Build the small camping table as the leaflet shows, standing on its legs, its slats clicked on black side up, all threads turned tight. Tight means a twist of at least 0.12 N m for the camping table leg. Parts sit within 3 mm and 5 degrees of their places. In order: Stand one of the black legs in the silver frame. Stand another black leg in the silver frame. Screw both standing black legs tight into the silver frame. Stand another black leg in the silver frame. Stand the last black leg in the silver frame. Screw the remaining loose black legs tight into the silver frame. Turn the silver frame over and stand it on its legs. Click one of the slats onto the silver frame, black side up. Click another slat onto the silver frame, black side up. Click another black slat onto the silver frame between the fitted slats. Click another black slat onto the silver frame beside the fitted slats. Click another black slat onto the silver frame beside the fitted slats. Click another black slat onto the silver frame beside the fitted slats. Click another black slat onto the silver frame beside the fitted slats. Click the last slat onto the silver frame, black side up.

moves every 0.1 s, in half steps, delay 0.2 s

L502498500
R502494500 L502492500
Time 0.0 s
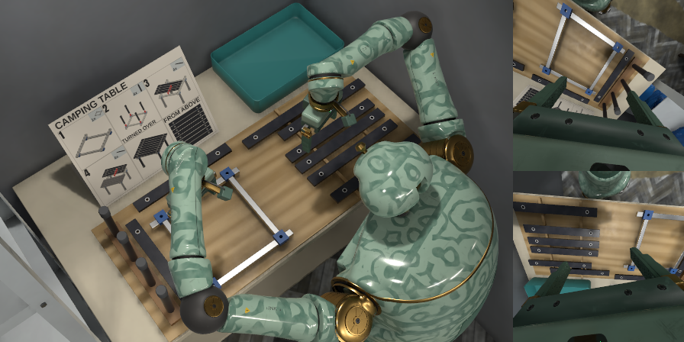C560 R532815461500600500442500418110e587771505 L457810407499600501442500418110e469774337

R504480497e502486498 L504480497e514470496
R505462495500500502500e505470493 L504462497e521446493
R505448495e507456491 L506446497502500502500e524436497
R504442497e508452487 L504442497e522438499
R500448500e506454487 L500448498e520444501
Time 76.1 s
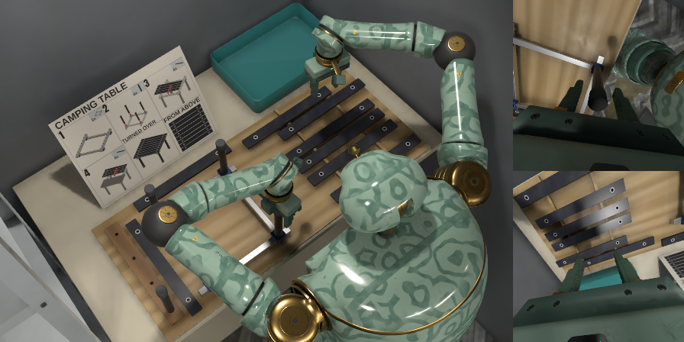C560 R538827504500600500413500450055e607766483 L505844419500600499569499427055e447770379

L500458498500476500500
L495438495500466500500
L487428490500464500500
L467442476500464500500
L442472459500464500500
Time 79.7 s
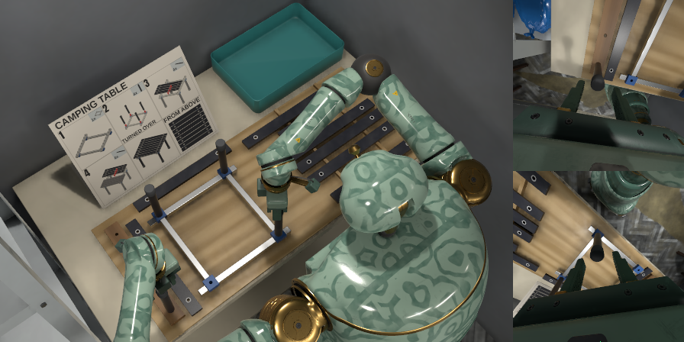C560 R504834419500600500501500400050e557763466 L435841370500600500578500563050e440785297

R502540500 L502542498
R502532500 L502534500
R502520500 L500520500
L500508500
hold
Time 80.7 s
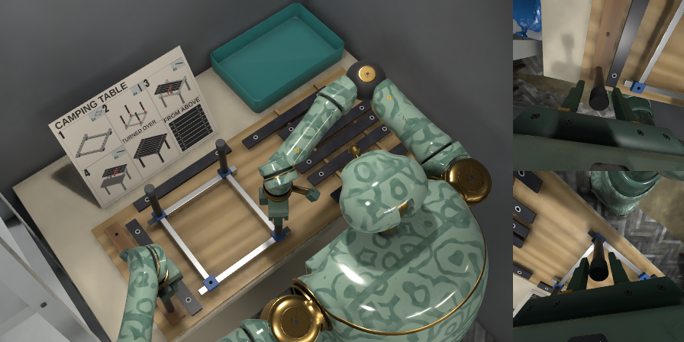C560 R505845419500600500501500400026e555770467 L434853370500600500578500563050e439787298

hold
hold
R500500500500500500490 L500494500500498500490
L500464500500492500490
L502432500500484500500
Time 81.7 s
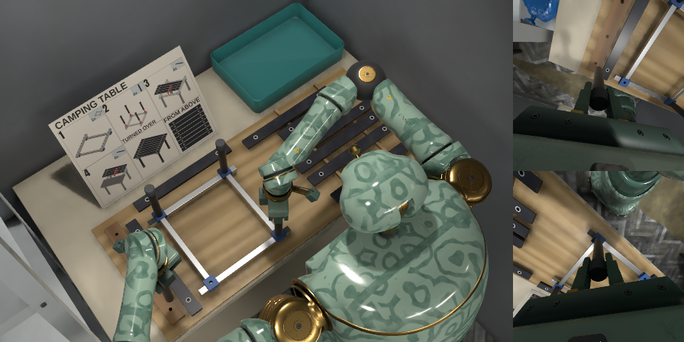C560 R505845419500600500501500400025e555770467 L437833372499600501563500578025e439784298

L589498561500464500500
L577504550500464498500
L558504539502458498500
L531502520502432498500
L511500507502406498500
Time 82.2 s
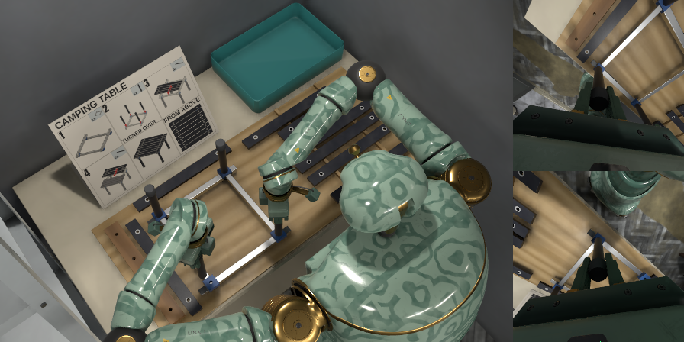C560 R505845419500600500501500400025e555770467 L459832387499600499534501594025e433775317

L502500500500392500500e498506498
L500500500498388500500
L500498500498388500500
L500500500500390500500
L500500500500392500500e502504500
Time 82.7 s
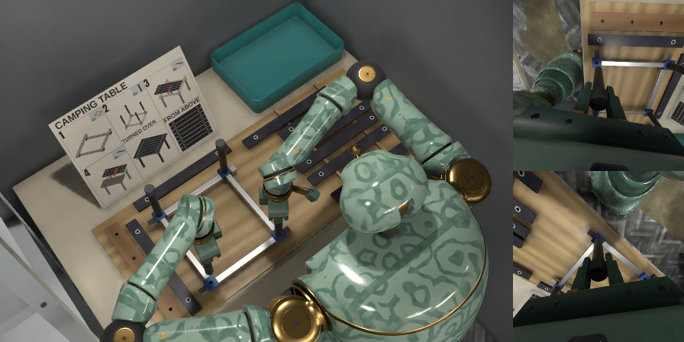C560 R505845419500600500501500400025e555770467 L461832389500600500447500585025e432776321

L500500500500400500500
L500498500500434500500
L500498500500470500500
hold
L502500500
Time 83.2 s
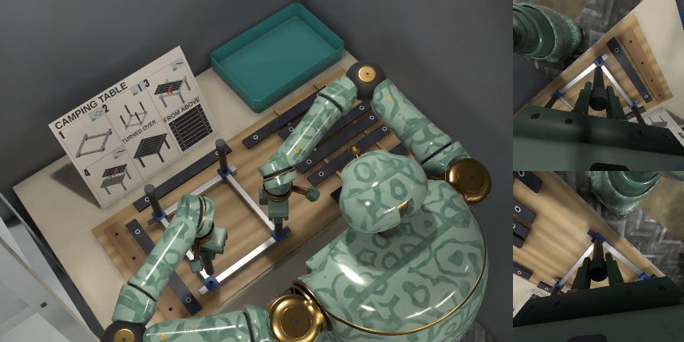C560 R505845419500600500501500400025e555770467 L461832389500600500402500522025e432777322

L502500500500500500500
hold
L500502498
L497520490
L496538482
L498540484
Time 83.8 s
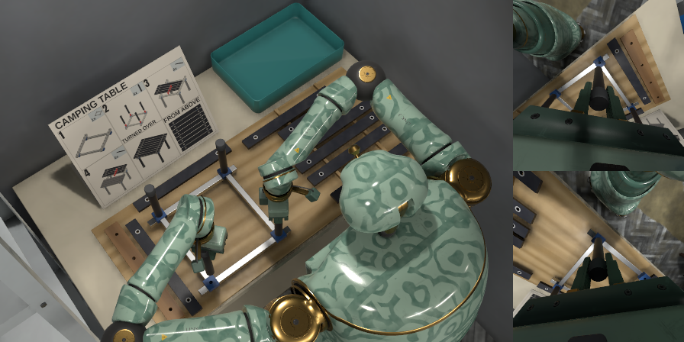C560 R505845419500600500501500400025e555770467 L461832388500600500402499520025e432778322

L499532494
L500522500
L500516500
L500512500
L500510500
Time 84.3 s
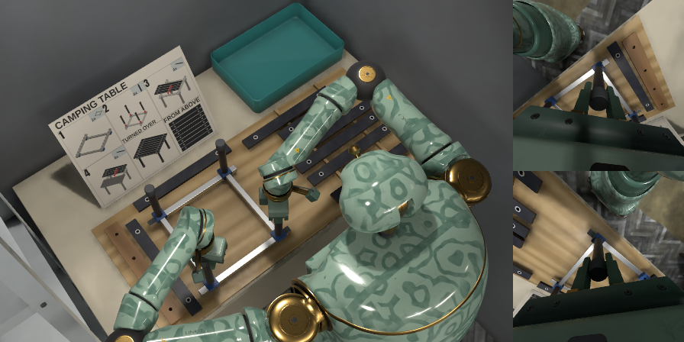C560 R505845419500600500501500400025e555770467 L460841386500600500402500520025e432782319

L502510500
L502508500
hold
L500502500
hold
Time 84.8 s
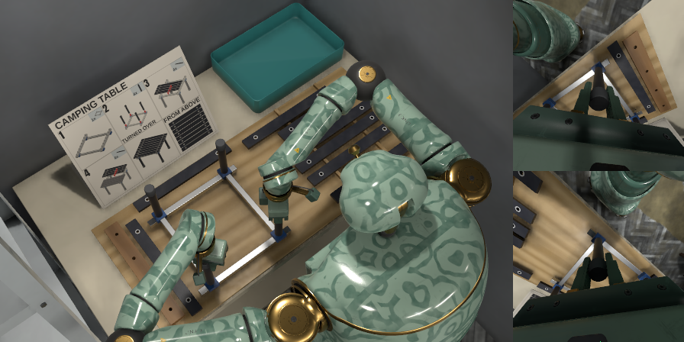C560 R505845419500600500501500400025e555770467 L460844386499600500402499520025e432783319

hold
R502500500500544500500 L500498500500546500500
R502500500500590500500 L500498500500592500500
R502500500500610500500 L500498500500612500500e500484500
R502500500500612500500 L500498500500614500500
R502500500500610500500 L500498500500612500500
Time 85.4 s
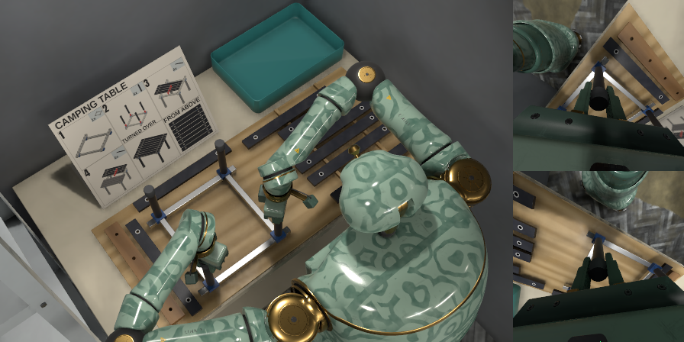C560 R505845419500600500480500402025e555771467 L460844386500600500409499541025e432783319

R502500500500610500500 L500500500500614500500
R502500500500610500500 L502500500500614500500e500486502
R502500500500612500500 L502498502500614500500
R502500500500612500500 L500498502500614500500
R502500500500610500500e501528506 L502500502502614500500
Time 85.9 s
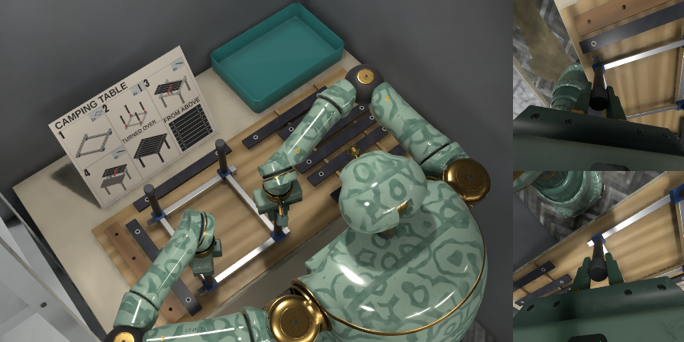C560 R505845419500600500403500476025e555776469 L460844386500600500500500600025e432780319

R500500498500610500500 L502500502502614500500e504486503
R500500498500610500500 L503500504502614498500
R498500498500610502500 L504500503502612498500
R498500498500610502500 L504500503502612498500
R498500498500610500500e498532498 L504500503502614498500
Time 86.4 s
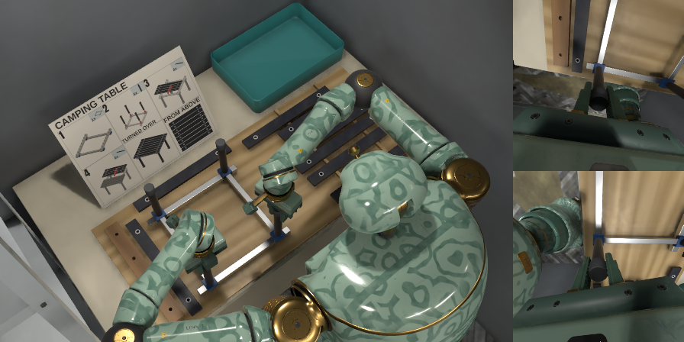C560 R505845419500600500429500570025e556782470 L460844386499600500587501550025e433776320

R498500498500610500500 L506500503502616498500
R498500498500610500500 L506500503502614498500
R496500497500612500500 L506500501502614498500e503488504
R496500497502612500500 L506500501500614498500
R497500496502610500500e495538493 L506500501500614500500
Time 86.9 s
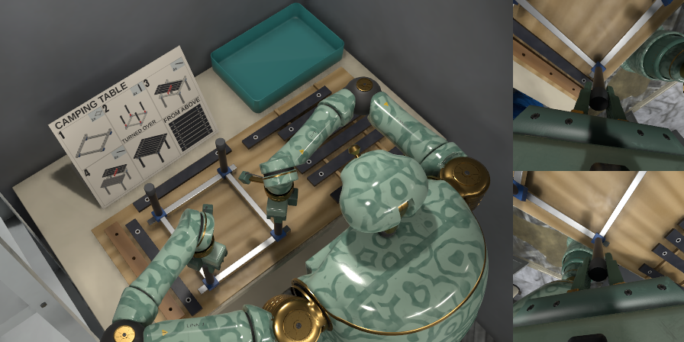C560 R506845419500600500513500599025e556790471 L460844386499600500591501460025e433774320

R497500496500610500500 L506500499500614500500e498502500
R497500496500610500500 L506500499500614500500
R497500496500610500500 L506500499502614500500
R499500496500612500500e497520494 L504500499502616500500e500502500
R499500496500612500500e497508496 L504500499502614500500
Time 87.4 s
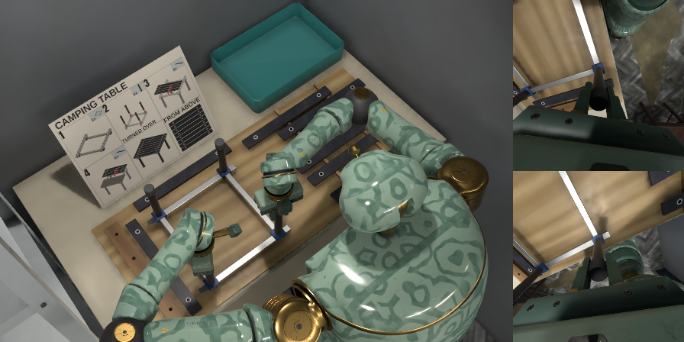C560 R505845420500600500591500541025e556799470 L460844386499600500512500401025e433773321

R500500498500610500500e500506498 L504500497502614498500
R500500498500610500500e500506498 L504500497502614498500
R500500498500602500500 L504500497502606498500
R500500498500566500500 L502500498502568498500
R502500498500526500500
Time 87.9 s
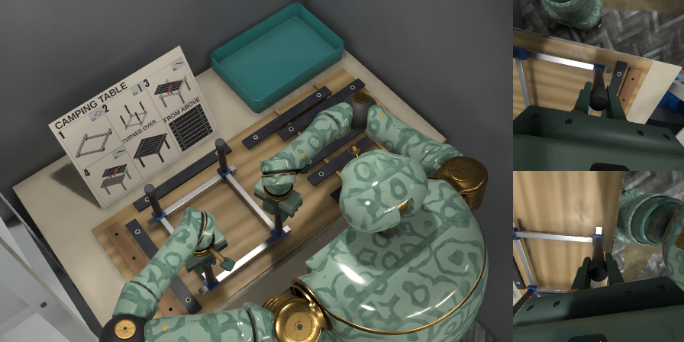C560 R505845419500600500576500436025e556803469 L460845387499600500414499449025e433771322

hold
hold
R500500500500500500517 L501500496502500498517
hold
hold
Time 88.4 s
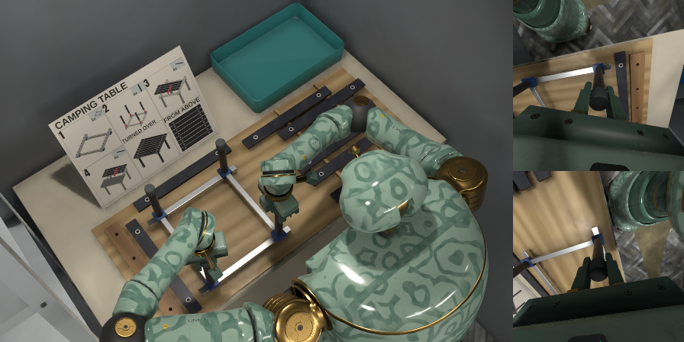C560 R505845419500600500554500416025e556805468 L460845387499600499403499477025e434770322

hold
R502498500500492500500 L502498502500492500500
R502498500500452500500 L502498500500452500500
R500500498500410500500 L500500500500412500500
R500500498500390500500 L500500498498390500500
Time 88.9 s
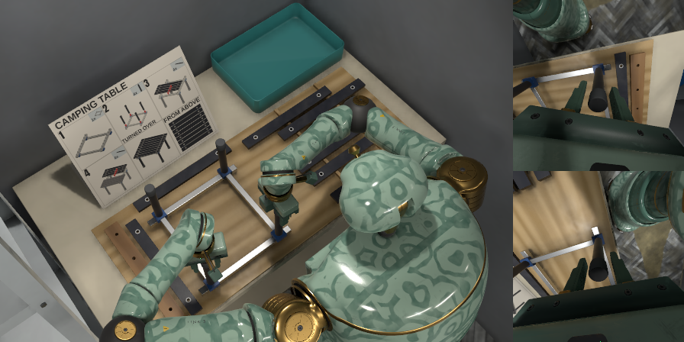C560 R505845419500600500555500416042e556804468 L460845386500600500403500477042e434770321

R500498500500388500500 L500498500498386500500
R500498500500388500500 L502500500500386500500
R500498500500386500500 L502500500500386500500
R502498498500388500500 L500500498500388500500e500508498
R502498500500388500500 L500498500500388500500
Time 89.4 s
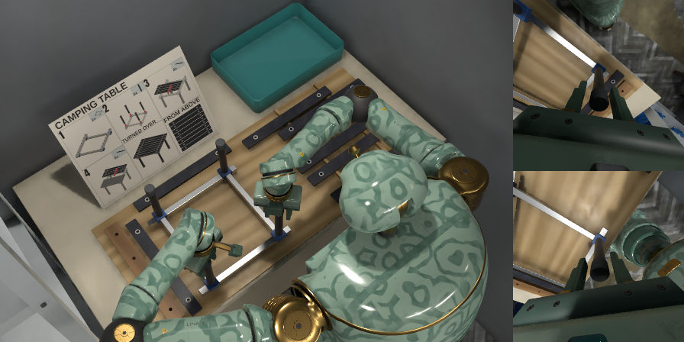C560 R505845419500600500599500486042e556795470 L460844386500600500453500412042e433774321

R500500500500386500500 L502498500500388500500
R500498500500386500500 L502500500498386500500
R500498500498386500500e500476498 L500500498498386500500
R500498500498388500500 L500500498500386500500
R500500500500388500500 L500498500500386500500e497506496
